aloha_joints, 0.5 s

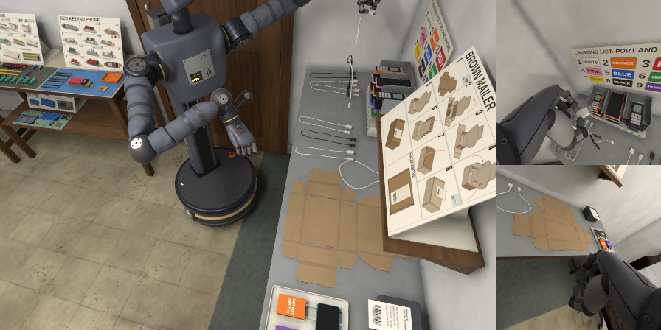R joints 74 30 -72 118 -136 99 -103, 505 -58 969, 0 0 -100, 100 0 0, 12, tips 17 28 106, 17 66 108, 6 44 74, -10 40 66, -22 39 60. L joints 145 74 -108 87 -119 114 -96, 450 591 1252, 24 -2 -97, -5 -100 0, 4, tips 20 -33 107, 19 -59 108, 6 -45 62, -10 -43 55, -22 -42 50. Torso joints 665. Base. Camera 1133 -464 1804, -54 34 -77, 60 80 -6
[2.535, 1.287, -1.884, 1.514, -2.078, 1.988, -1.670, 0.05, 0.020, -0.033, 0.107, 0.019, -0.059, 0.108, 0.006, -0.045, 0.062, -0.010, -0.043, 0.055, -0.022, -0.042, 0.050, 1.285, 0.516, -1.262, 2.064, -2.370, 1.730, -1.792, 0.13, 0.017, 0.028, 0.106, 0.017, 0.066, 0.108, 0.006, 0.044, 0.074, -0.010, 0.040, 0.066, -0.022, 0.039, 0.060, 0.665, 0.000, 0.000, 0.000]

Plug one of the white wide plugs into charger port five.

[2.535, 1.286, -1.884, 1.513, -2.078, 1.988, -1.670, 0.00, 0.020, -0.042, 0.103, 0.020, -0.051, 0.103, 0.006, -0.045, 0.062, -0.010, -0.043, 0.056, -0.022, -0.042, 0.050, 1.285, 0.515, -1.262, 2.064, -2.370, 1.730, -1.792, 0.13, 0.017, 0.027, 0.106, 0.017, 0.066, 0.108, 0.006, 0.044, 0.073, -0.010, 0.040, 0.066, -0.021, 0.039, 0.059, 0.665, 0.000, 0.000, 0.000]
